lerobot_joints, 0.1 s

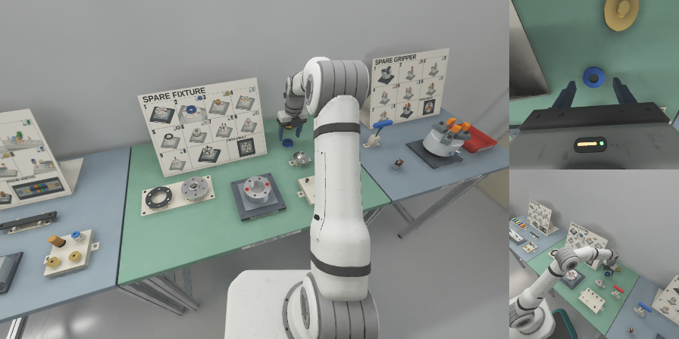R joints 0 45 78 0 58 -17, 700 -1 895, -1 0 -100, 29 -96 0, 70. Torso joints 462. Camera 1 150 1489, 65 0 -76, 0 -100 0
{"j1.pos": 0.1, "j2.pos": 45.1, "j3.pos": 77.7, "j4.pos": 0.1, "j5.pos": 57.6, "j6.pos": -17.1, "grip.pos": 64, "t1.pos": 461.6}

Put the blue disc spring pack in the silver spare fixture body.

{"j1.pos": 0.1, "j2.pos": 45.5, "j3.pos": 77.8, "j4.pos": 0.1, "j5.pos": 57.1, "j6.pos": -17.1, "grip.pos": 64, "t1.pos": 461.5}
